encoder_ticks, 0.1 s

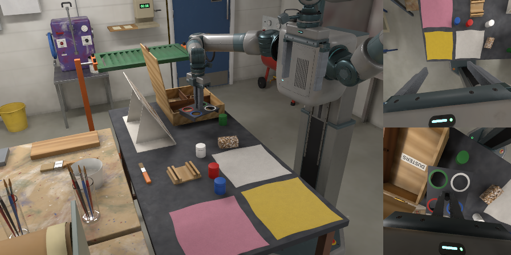R joints 76 67 -77 135 -95 94 55, 428 -323 133, 0 0 -100, -21 98 0, 15. L joints 170 46 -139 127 -41 82 -126, 370 273 441, 0 0 -100, 0 -100 0, 128. Torso joints 752. Base. Camera 1091 976 791, -38 -80 -47, -89 45 -4
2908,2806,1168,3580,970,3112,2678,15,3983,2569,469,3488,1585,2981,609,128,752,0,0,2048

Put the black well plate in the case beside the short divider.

2900,2878,1175,3581,976,3097,2492,0,3983,2569,470,3488,1585,2981,610,128,752,0,0,2048
